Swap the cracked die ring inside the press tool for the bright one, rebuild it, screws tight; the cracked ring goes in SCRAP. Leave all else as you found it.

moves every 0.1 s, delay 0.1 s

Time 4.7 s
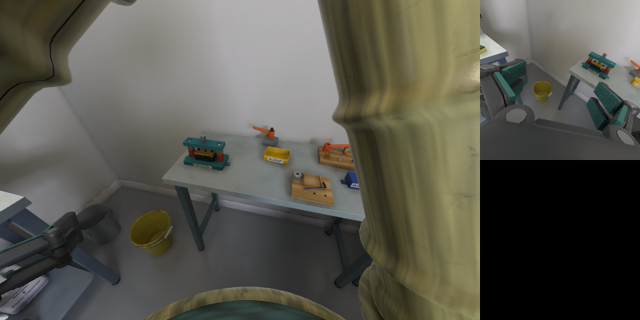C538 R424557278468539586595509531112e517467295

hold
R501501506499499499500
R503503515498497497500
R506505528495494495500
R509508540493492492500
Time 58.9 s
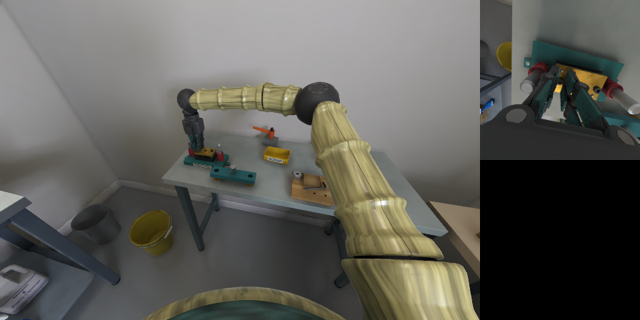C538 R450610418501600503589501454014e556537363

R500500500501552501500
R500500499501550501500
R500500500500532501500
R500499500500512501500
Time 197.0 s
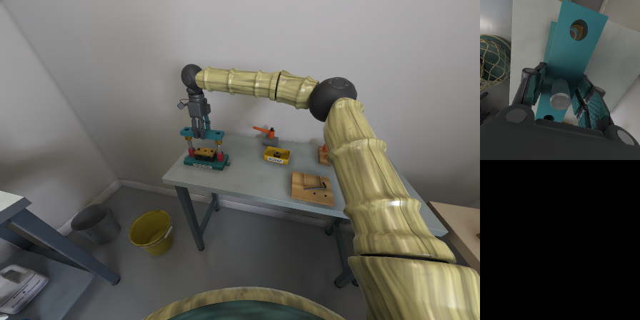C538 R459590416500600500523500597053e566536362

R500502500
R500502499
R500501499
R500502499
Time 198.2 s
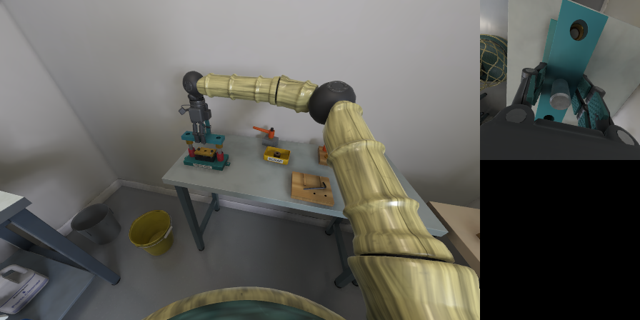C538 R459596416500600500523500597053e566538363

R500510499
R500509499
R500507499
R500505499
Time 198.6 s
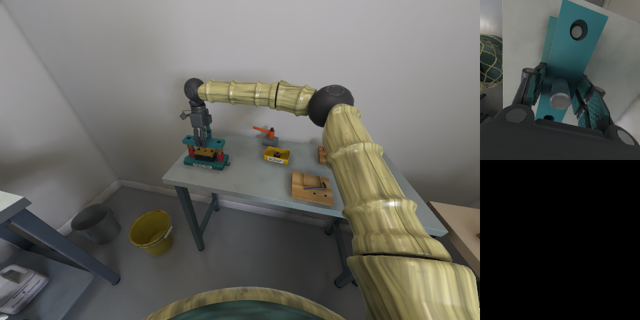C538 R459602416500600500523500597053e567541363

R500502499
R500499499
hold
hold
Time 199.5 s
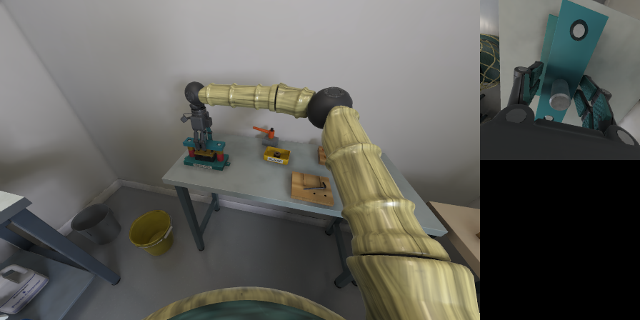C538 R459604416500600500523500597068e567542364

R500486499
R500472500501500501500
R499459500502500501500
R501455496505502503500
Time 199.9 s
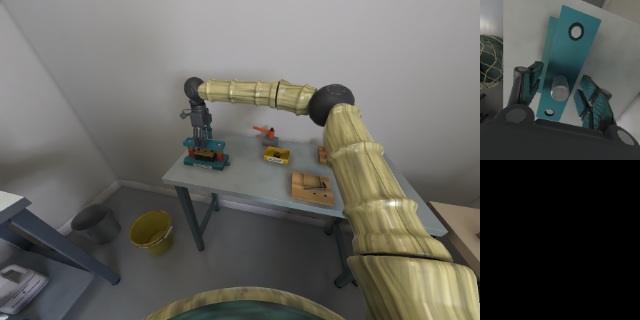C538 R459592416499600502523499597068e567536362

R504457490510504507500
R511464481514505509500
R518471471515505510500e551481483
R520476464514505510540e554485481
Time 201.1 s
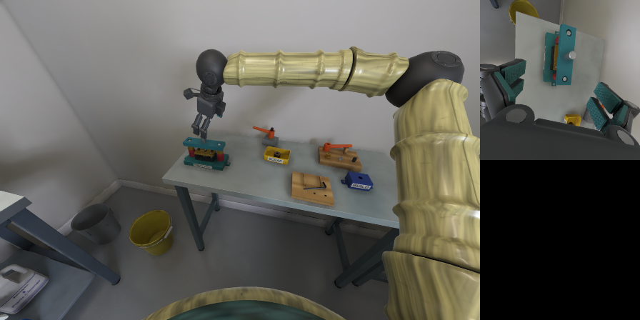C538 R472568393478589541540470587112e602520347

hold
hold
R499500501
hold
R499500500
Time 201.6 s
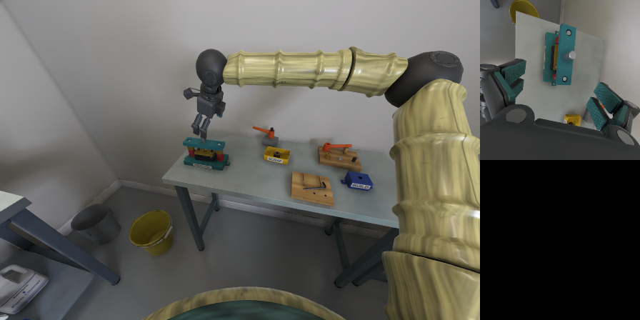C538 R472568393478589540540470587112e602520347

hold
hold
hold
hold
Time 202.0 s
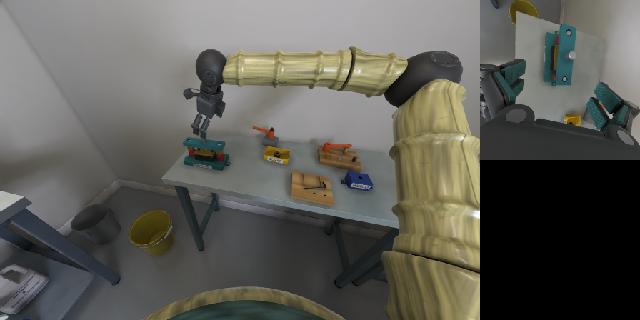C538 R472568393478589540540470587112e602520347

hold
hold
hold
hold
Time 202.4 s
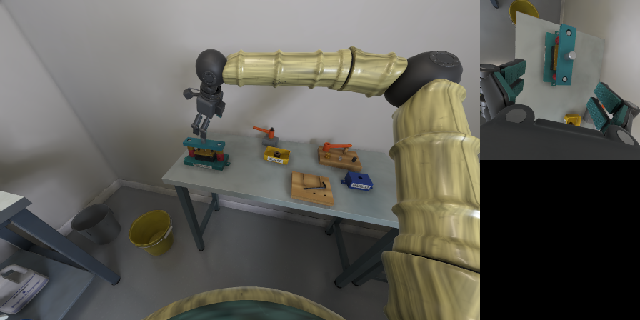C538 R472568393478589540540470587112e602520347

done
